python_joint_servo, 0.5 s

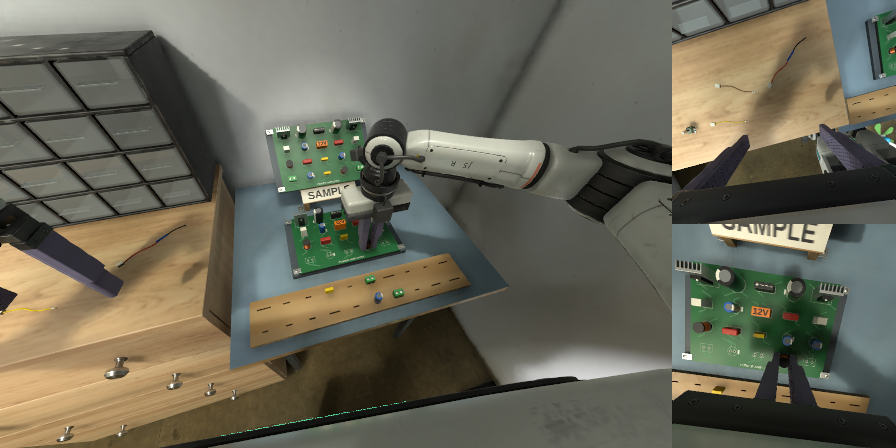R joints 81 34 -86 100 -97 90 58, 457 -133 887, 0 0 -100, 13 -99 0, 16. L joints 89 80 -66 125 -77 109 -133, 330 350 1036, 0 0 -100, 0 -100 0, 128. Torso joints 362. Base. Head -8 49. Camera 148 -11 1328, 65 -9 -75, -14 -99 0
right.servo_j([1.420, 0.593, -1.505, 1.744, -1.697, 1.575, 1.019])
right.gripper.move(0.016)
left.servo_j([1.546, 1.393, -1.144, 2.175, -1.339, 1.902, -2.324])
left.gripper.move(0.128)
torso.move(0.362)
base.move(0.000, 0.000, 0.000)
head.move(-0.140, 0.854)

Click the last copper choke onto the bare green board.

right.servo_j([1.424, 0.591, -1.502, 1.742, -1.692, 1.580, 1.020])
right.gripper.move(0.027)
